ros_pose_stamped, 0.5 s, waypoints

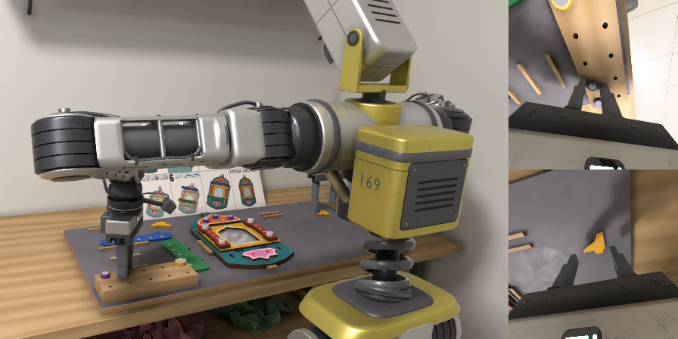R 504 -298 62, 0 0 -100, 0 -100 0, 58. L 291 378 56, 0 0 -100, -86 50 0, 28. Base. Camera -610 630 509, 83 -50 -25, -50 -86 7
right_pose: {position: {x: 0.5041, y: -0.2976, z: 0.0616}, orientation: {x: -1.000, y: -0.002, z: 0.000, w: 0.001}}
right_gripper: {position: 0.0578}
left_pose: {position: {x: 0.2907, y: 0.3782, z: 0.0558}, orientation: {x: -0.499, y: 0.867, z: 0.001, w: 0.001}}
left_gripper: {position: 0.0280}
base: {forward: 0.0000, left: 0.0000, turn_left: 0.000}

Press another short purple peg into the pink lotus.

right_pose: {position: {x: 0.5042, y: -0.2973, z: 0.0616}, orientation: {x: -1.000, y: -0.002, z: 0.000, w: 0.001}}
left_pose: {position: {x: 0.2917, y: 0.3781, z: 0.0551}, orientation: {x: -0.499, y: 0.867, z: 0.003, w: -0.001}}
left_gripper: {position: 0.0000}
base: {forward: 0.0002, left: -0.0001, turn_left: 0.000}
